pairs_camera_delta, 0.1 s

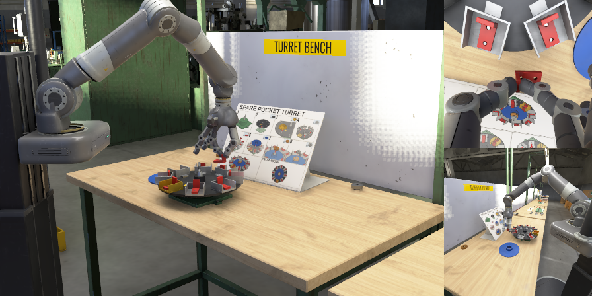R 6 15 1969, 1 97 24, -85 -12 52, 0, tips 0 -13 175, 30 103 173, 0 10 177, -30 108 170. Base. Camera 1450, -3 -97 -23

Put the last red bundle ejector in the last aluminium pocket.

position x=-37 y=-20 z=-24 rotation rx=-0.1 ry=+4.8 rz=+1.6 thumb thumb_x=+0 thumb_y=+15 thumb_z=-7 index index_x=+0 index_y=-4 index_z=+2 middle middle_x=+0 middle_y=-25 middle_z=-12 ring ring_x=+0 ring_y=-1 ring_z=+1 | base forward=+0 left=+0 turn_left=+0.0
